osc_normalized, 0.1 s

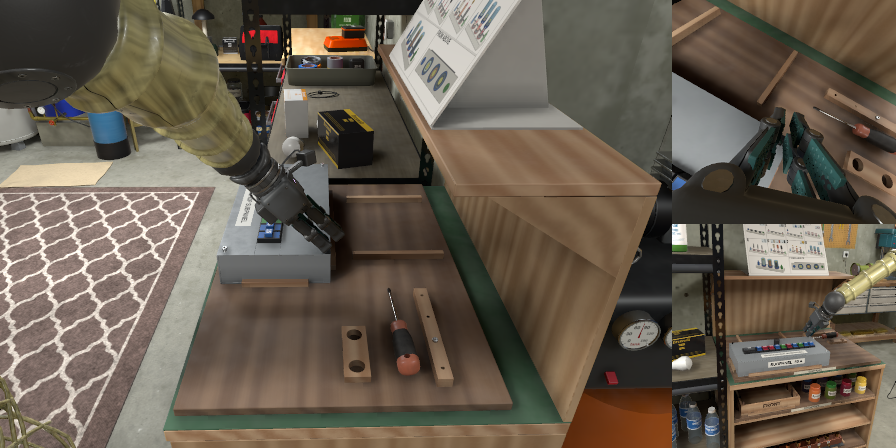R 781 -181 111, 63 -11 -77, -17 -99 0, 10. Camera 472 -844 558, 38 77 -50, 90 -44 1

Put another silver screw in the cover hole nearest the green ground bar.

[0.000, 0.000, 0.000, 0.000, 0.000, 0.000, 0.60]
